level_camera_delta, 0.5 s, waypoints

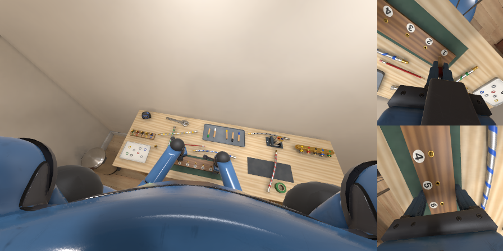R 184 900 188, 0 100 0, 20 0 98, 70. L -59 838 237, 0 100 0, -96 0 -26, 13. Base. Camera 920, 0 86 50, 100 0 0

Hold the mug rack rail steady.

R500503500500500500488 L500503499499571499494 B500500500
